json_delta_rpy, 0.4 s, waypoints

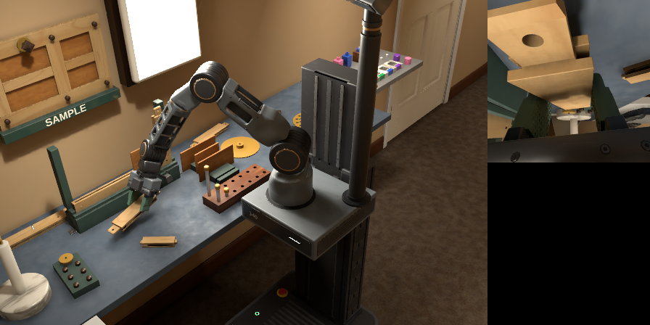R 387 -382 889, 50 3 -87, -21 97 -8, 45. Base. Camera 1063 882 1964, -56 -61 -56, -71 70 -5

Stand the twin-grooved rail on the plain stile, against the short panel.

{"arm": {"position": {"x": -13.3, "y": -13.2, "z": 45.5}, "rotation": {"roll": -15.5, "pitch": 15.9, "yaw": 12.5}, "grip": 0.37}, "base": {"forward": 0.1, "left": 0.0, "turn_left": 0.0}}
